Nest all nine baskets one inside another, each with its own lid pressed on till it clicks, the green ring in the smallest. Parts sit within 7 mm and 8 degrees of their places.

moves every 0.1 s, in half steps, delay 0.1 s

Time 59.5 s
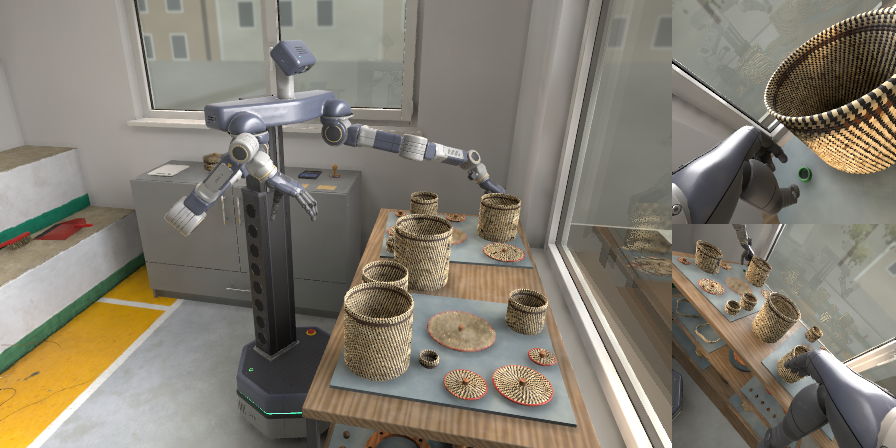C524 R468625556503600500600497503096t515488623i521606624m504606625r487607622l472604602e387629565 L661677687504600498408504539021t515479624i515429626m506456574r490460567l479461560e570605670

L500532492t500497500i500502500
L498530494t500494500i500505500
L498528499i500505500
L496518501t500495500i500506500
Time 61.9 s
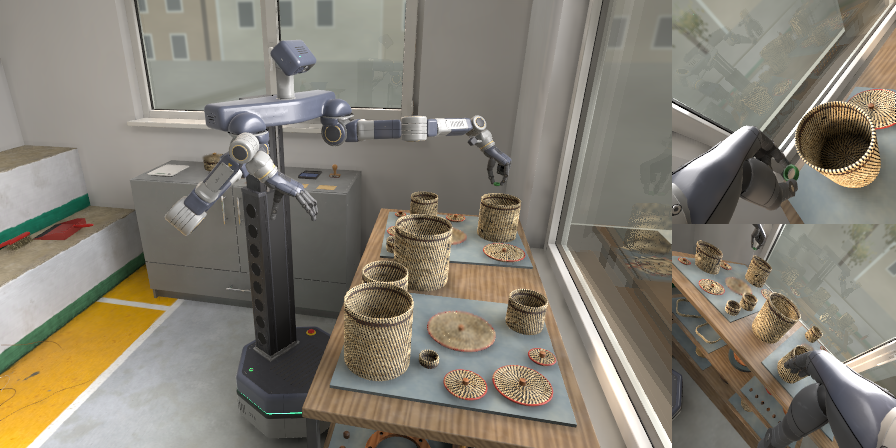C524 R468625556503600500600497503096t515488623i521606624m504606625r487607622l472604602e387629565 L656638679503600498419504558010t515471624i515438626m506455563r490458557l479459551e566583660

L440494412500512500500e452484425
L440498414501512502500e450488432
L449498428501512502500e459494448
L460498445499510502500e466496462
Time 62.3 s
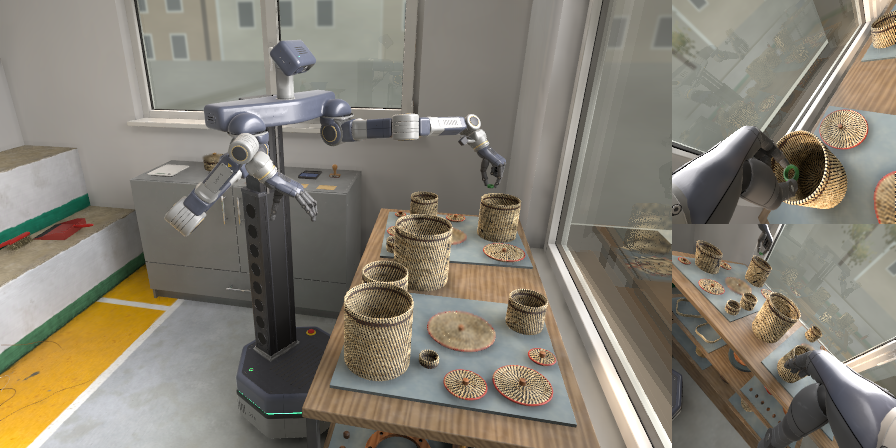C524 R468625556503600500600497504096t515488623i521606624m504606625r487607622l472604602e387629565 L643637659503600498425503566010t515471624i515438626m507455563r490458556l478459551e556580645

L476498470e482496480
L491500490500502500500
hold
hold
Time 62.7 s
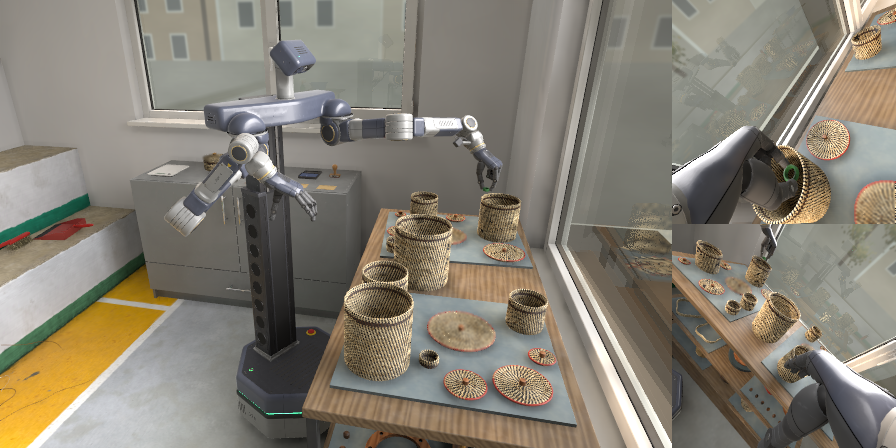C524 R468625556503600500600497503096t515488623i521606624m504606625r487607622l472604602e387629565 L639637653503600498427503568010t515471624i515438626m507455563r490458556l478459551e553579642

hold
hold
B501499500
B504494500
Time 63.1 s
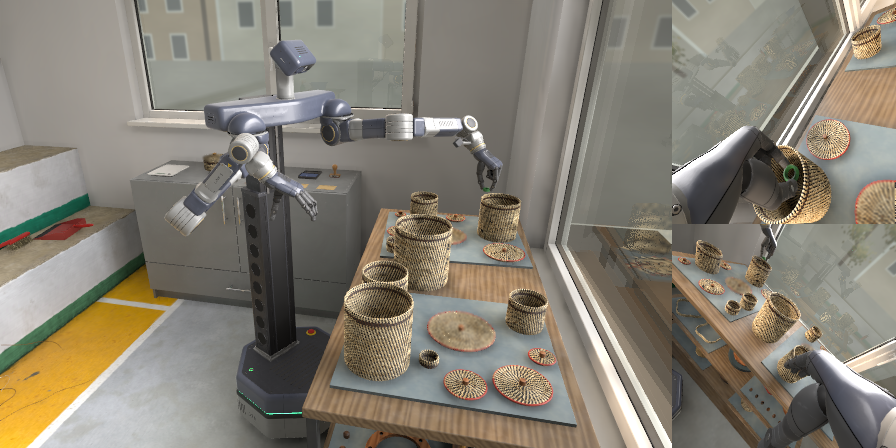C524 R468625556503600500600497503096t515488623i521606624m504606625r487607622l472604602e387629565 L639637653503600498427503568010t515471624i515438626m507455563r490458556l478459551e553579642

B508485500
B514476500
B519467500
B524460500
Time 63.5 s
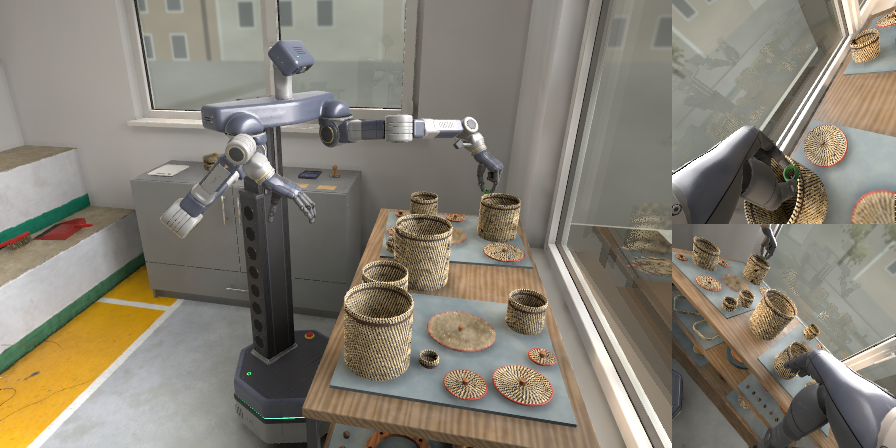C524 R466625546503600500600497504096t515488623i521606624m504606625r487607622l472604602e385629554 L637637643502600498427503568010t515471624i515438626m507455563r490458556l478459551e551579631

B528454501
B530449501
B532445500
B533444500
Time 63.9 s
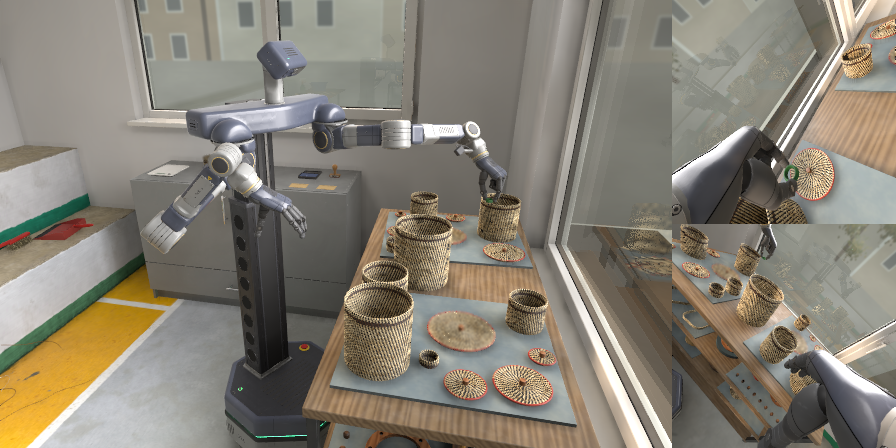C524 R461625520503600500600497504096t515488623i521606624m504606625r487607622l472604602e380629529 L632637618503600498427503568010t515471624i515438626m507455563r490458556l478459551e545579606

B534443500
B533444501
B532447501
B529451500
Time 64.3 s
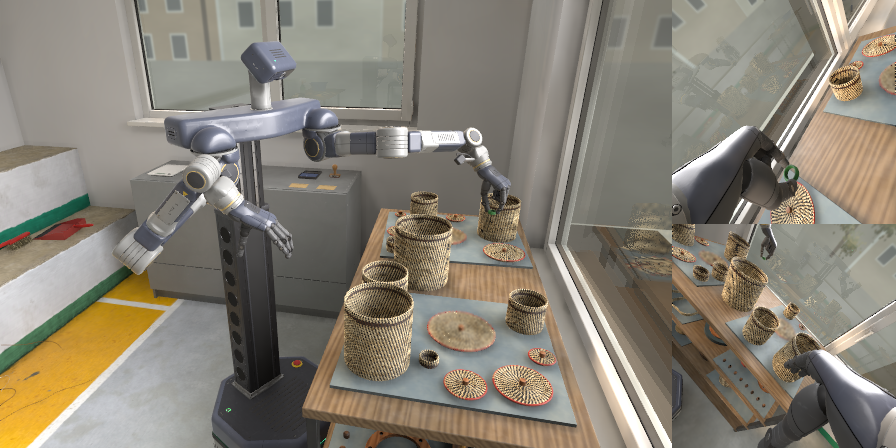C524 R455626492503600501600497504096t515488623i521606624m504606625r487607622l472604602e374629501 L625637590503600498427503568010t515471624i515438626m507455563r490458556l478459551e539579578

B525456500
B521463500
B517471500
B512480500
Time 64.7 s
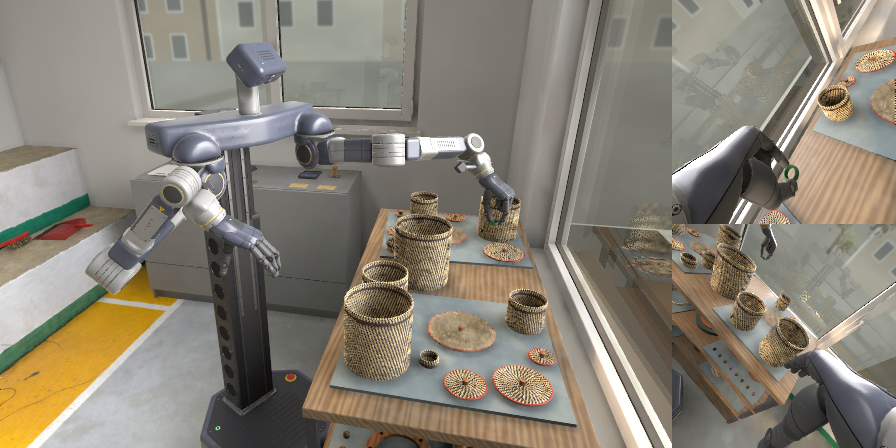C524 R450626473504600501600496504096t515488623i521606624m504606625r487607622l472604602e370629482 L621637571503600498427503568010t515471624i515438626m507455563r490458556l478459551e535579560

B507489500
hold
hold
hold
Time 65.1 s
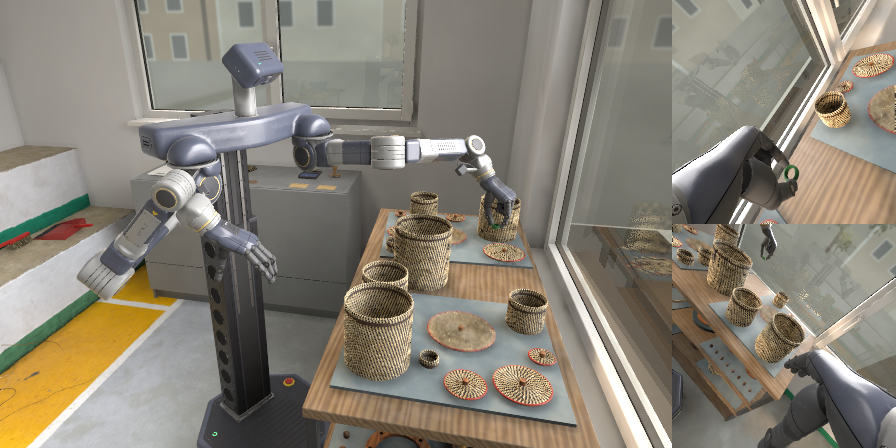C524 R450625470503600500600497504096t515488623i521606624m504606625r487607622l472604602e369629479 L621637568503600498427503568010t515471624i515438626m507455563r490458556l478459551e535579556

hold
hold
hold
hold
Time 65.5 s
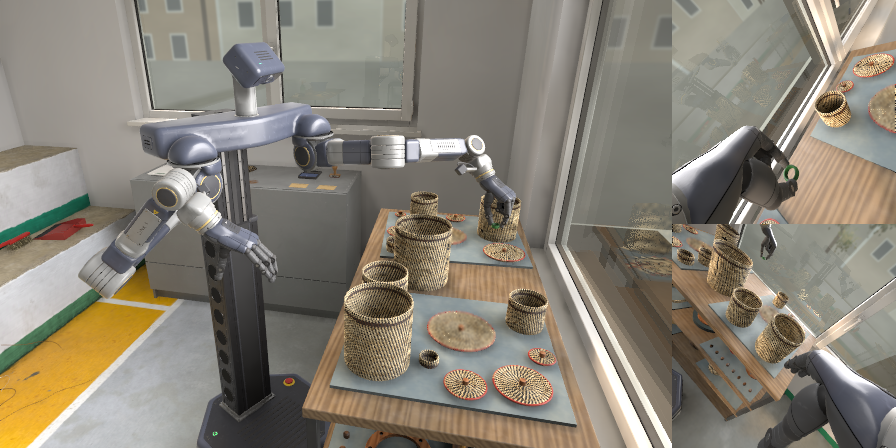C524 R450626470503600500600497504096t515488623i521606624m504606625r487607622l472604602e369629479 L621637568503600498427503568010t515471624i515438626m507455563r490458556l478459551e535579556

hold
hold
hold
L484498480500506500500
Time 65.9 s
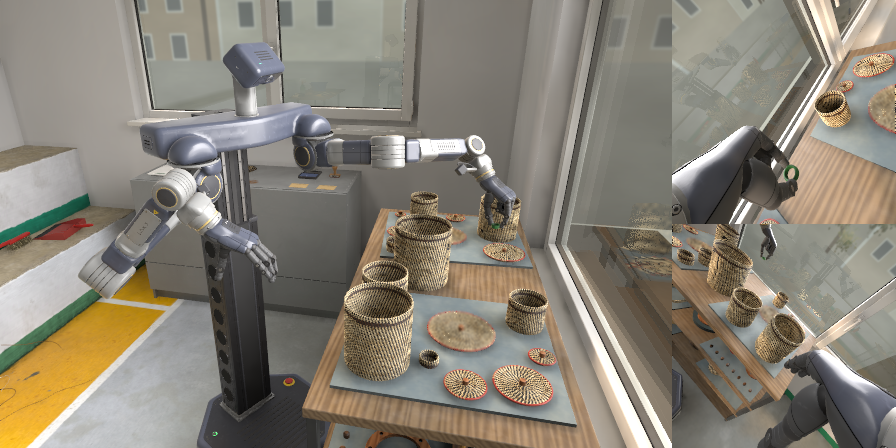C524 R450625470503600500600497504096t515488623i521606624m504606625r487607622l472604602e369629479 L621637568503600498427503568010t515471624i515438626m507455563r490458556l478459551e535579556

L468498457500512500500
L455498434500516500500e461494466
L445498420500520500500e453492462
L439498414500522500500e449494461
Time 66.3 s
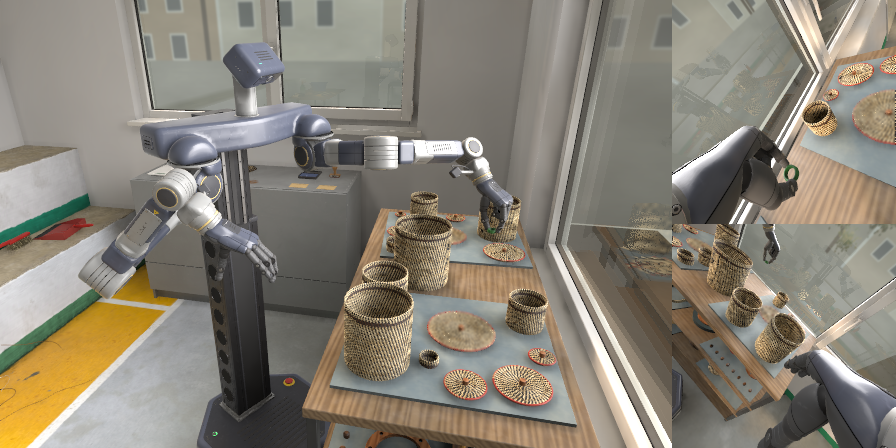C524 R450625470503600500600497504096t515488623i521606624m504606625r487607622l472604602e369629479 L612637555503600498435503576010t515471624i515438626m507455563r490458556l478459551e527578549

L439498414500522500500e448492465
L441498413500524500500
L441498415499524502500
L441500415499522502500e453500476
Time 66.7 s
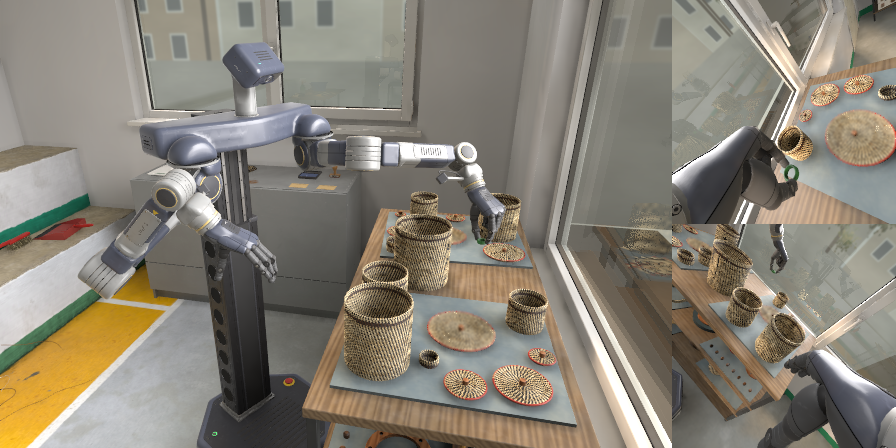C524 R450625470503600500600497504096t515488623i521606624m504606625r487607622l472604602e369629479 L599637535502600497449503586010t515471624i515438626m507455563r490458556l478459551e515577542

L441500415500522500500e452496479
L439498414500522500500e453498481
L439498414500524500500e457502483
L441498415498524501500e461504487
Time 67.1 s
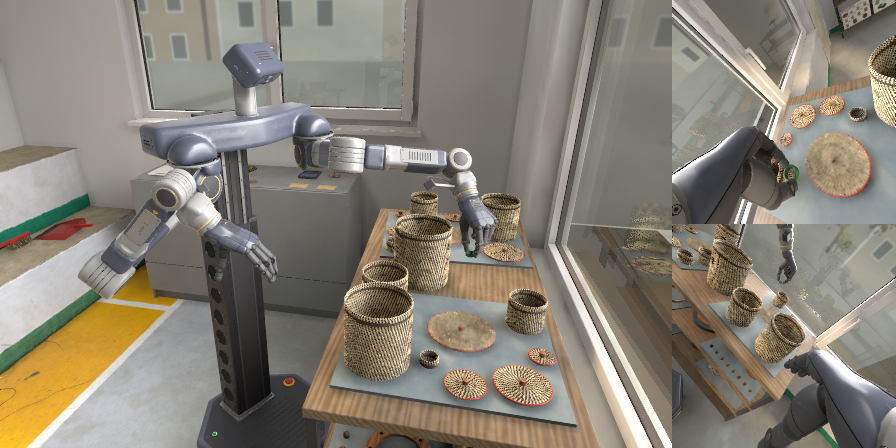C524 R450625470503600500600497504096t515488623i521606624m504606625r487607622l472604602e369629479 L586637515501600498465503594010t515471624i515438626m507455563r490458556l478459551e504576538

L442498417498522501500e466504489
L441498415500522500500e468504491
L441498415500522500500t500485495r500499500e472506492
L441500415498522501500e479508494
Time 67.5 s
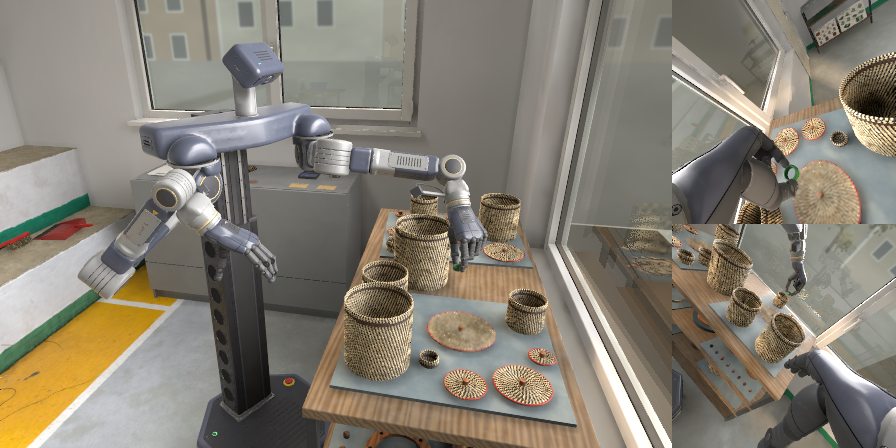C524 R450625470503600500600497504096t515488623i521606624m504606625r487607622l472604602e369629479 L573636496501600497482503598010t515471624i515438626m507455563r490458556l478459551e496577535

L442506417498522501500e484512494
L445520420498522501500e492522494
L449538426498524501500e501530496
L459564441498524501500e510544497
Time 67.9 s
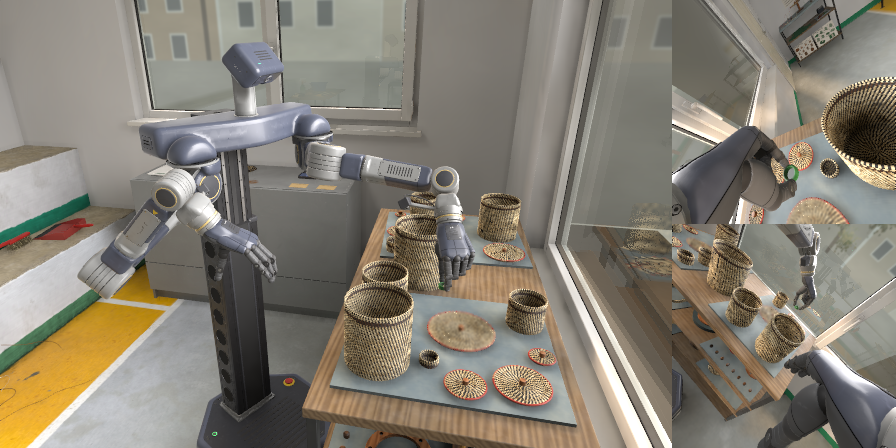C524 R450626470503600500600497504096t515488623i521606624m504606625r487607622l472604602e369629479 L560641478500600497499503600009t515471624i515438626m507455563r490457556l478459551e494581534

L472584461500522500500e521550500
L484598480500522500500e530556503
L496596493498520501500e538556509
L501580502498516501500
